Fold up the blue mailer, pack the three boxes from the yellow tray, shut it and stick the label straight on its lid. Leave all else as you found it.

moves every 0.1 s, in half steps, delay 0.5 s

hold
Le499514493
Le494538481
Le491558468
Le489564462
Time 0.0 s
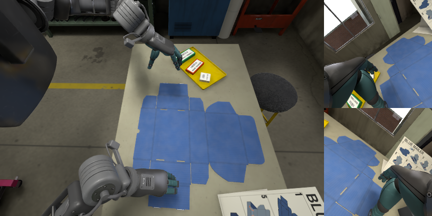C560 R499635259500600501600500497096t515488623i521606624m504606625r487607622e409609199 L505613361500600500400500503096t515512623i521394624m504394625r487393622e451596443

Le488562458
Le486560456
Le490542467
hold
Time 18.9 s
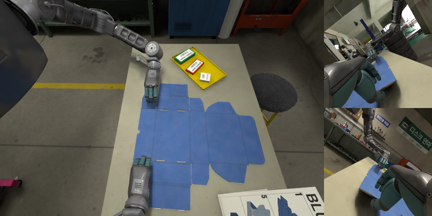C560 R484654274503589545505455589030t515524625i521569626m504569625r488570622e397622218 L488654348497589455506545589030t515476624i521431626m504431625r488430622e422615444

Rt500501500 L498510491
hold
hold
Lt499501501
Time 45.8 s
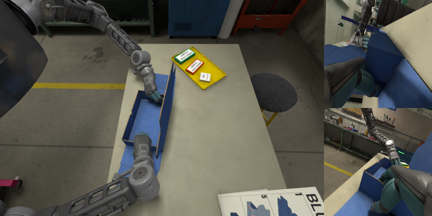C560 R478656294477594524504476597038t512516625i521570625m504569625r488570622e409619225 L500661351559576473513525596000t513459623i520449625m504445624r487441621e416610450

R499500372535520486500
R494522382531512490500
R490546396523506493500
R488564424517502496500
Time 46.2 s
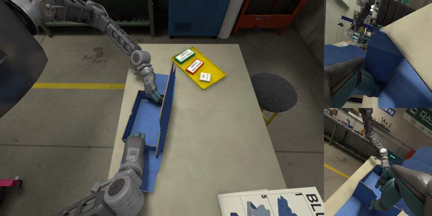C560 R478641286496594533509468594031t515523624i521570625m504569625r488570622e401618216 L500661351559576473513525596000t513459623i520449625m504445624r487441621e416610450

R492574460513500497500e493516511
R498570494510500499500e504518517
R501556517506500500500e510516521
R503530531503500500500
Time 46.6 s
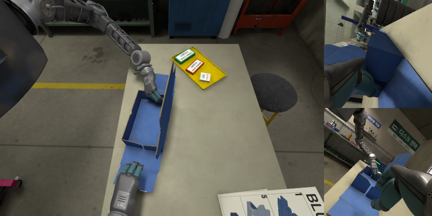C560 R478644260510583554516445582031t515524624i521570625m504569625r488570622e384620209 L500661351559576473513525596000t513459623i520449625m504445624r487441621e416610450

R505506543
R509482548
R507460549497500500500
R506446547496500501500
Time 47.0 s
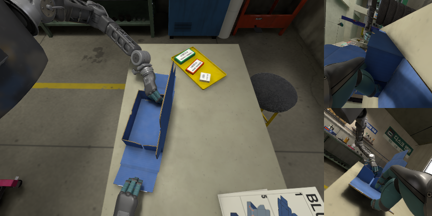C560 R477655255512579560515439578031t515524624i521570625m504569625r488570622e383622211 L500661351559576473513525596000t513459623i520449625m504445624r487441621e416610450

R505442546496500501500t501502500
R506446550496500501500
R507448554496500501500
R508452559494500502500t501504500
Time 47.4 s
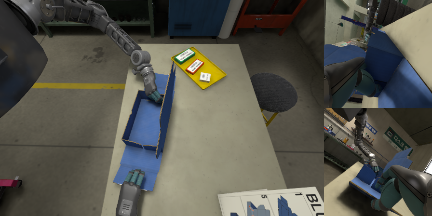C560 R479655263512579561515438577031t515523624i521570625m504569625r488570622e384624214 L500661351559576473513525596000t513459623i520449625m504445624r487441621e416610450

R509458563493500501500
R510466567493500501500e531494505
R510474570493500501500t501504499
R510482570494500502500
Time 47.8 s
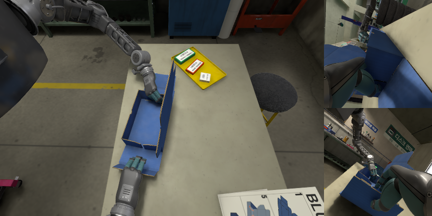C560 R481643274511581557516442580033t514522625i521570625m504569625r488570622e387623214 L500661351559576473512525596000t513459623i520449625m504445624r487441621e416610450

R511490572496500501500t501503499
R509492553
R501486520t501502500
R493478470507500499500t501502500
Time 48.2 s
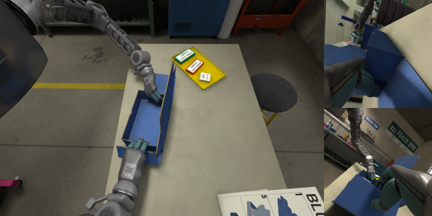C560 R483636284511584553516446583031t515524625i521570625m504569625r488570622e391622215 L500661351559576473512525596000t513459623i520449625m504445624r487441621e416610450

R484474422512500498500
R477480386513500497500
R474492370513500497500t501500500
R476500379512500498500t500499500
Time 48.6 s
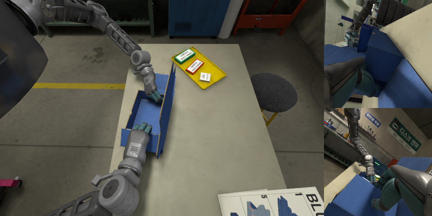C560 R485633296510586550516449584030t515525624i521570625m504569625r488571622e398622218 L500661351559576473513525596000t513459623i520449625m504445624r487441621e416610450

R481506403508500501500e467486473 L497514503
R488506439506500500500t499498500e482488482
R495504473
hold
